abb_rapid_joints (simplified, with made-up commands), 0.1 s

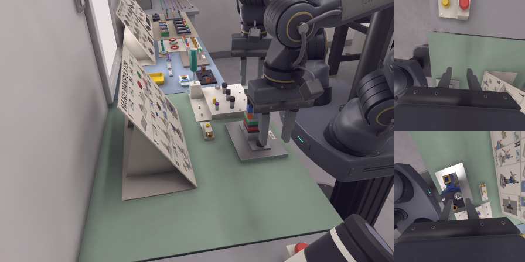R joints -63 30 -22 92 -4 73 147, 351 53 991, 0 0 -100, 97 -22 0, 30. L joints -14 4 -19 103 -20 73 -89, 379 306 983, 0 -1 -100, 100 0 0, 36. Torso joints 430. Base. Camera 587 753 1323, -10 -82 -56, -99 14 -4
T_ROB_R: MoveAbsJ [-63.1,30.4,-21.6,92.4,-3.8,72.7,147.4], v10, fine, tool0;
T_ROB_R: g_MoveTo 29.8;
T_ROB_L: MoveAbsJ [-14.3,3.6,-19.1,103.2,-19.5,72.7,-88.7], v10, fine, tool0;
T_ROB_L: g_MoveTo 36.3;
Set_torso [430.0];
Set_base [0.0,0.0,0.0];

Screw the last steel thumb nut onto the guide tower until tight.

T_ROB_R: MoveAbsJ [-58.2,27.0,-17.1,94.8,-7.3,73.0,124.4], v200, fine, tool0;
